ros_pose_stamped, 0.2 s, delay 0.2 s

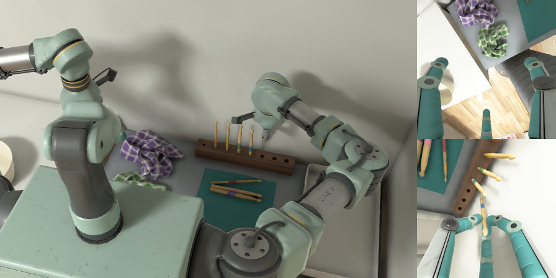R 646 -186 182, 44 0 -90, 90 0 44, 5, tips 0 -17 146, 7 4 147, -6 3 146. L 397 218 317, 0 0 -100, 0 -100 0, 142, tips 0 82 147, 71 -41 147, -71 -41 147. Camera -302 -239 1205, 63 15 -76, 24 -97 0
right_pose: {position: {x: 0.6455, y: -0.1859, z: 0.1821}, orientation: {x: 0.689, y: 0.690, z: 0.160, w: 0.158}}
right_gripper: {position: 0.0052}
right_thumb: {thumb_x: 0.0000, thumb_y: -0.0168, thumb_z: 0.1461}
right_index: {index_x: 0.0073, index_y: 0.0041, index_z: 0.1465}
right_middle: {middle_x: -0.0056, middle_y: 0.0035, middle_z: 0.1458}
left_pose: {position: {x: 0.3970, y: 0.2182, z: 0.3167}, orientation: {x: 1.000, y: 0.000, z: -0.001, w: 0.001}}
left_gripper: {position: 0.1421}
left_thumb: {thumb_x: 0.0000, thumb_y: 0.0820, thumb_z: 0.1466}
left_index: {index_x: 0.0711, index_y: -0.0410, index_z: 0.1465}
left_middle: {middle_x: -0.0711, middle_y: -0.0410, middle_z: 0.1465}

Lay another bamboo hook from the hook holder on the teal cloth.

right_pose: {position: {x: 0.6294, y: -0.1835, z: 0.1822}, orientation: {x: 0.759, y: 0.628, z: 0.150, w: 0.083}}
right_gripper: {position: 0.0000}
right_thumb: {thumb_x: 0.0000, thumb_y: -0.0127, thumb_z: 0.1445}
right_index: {index_x: 0.0029, index_y: 0.0001, index_z: 0.1438}
right_middle: {middle_x: -0.0016, middle_y: 0.0013, middle_z: 0.1436}
left_pose: {position: {x: 0.3971, y: 0.2182, z: 0.3167}, orientation: {x: 1.000, y: 0.000, z: -0.001, w: 0.001}}
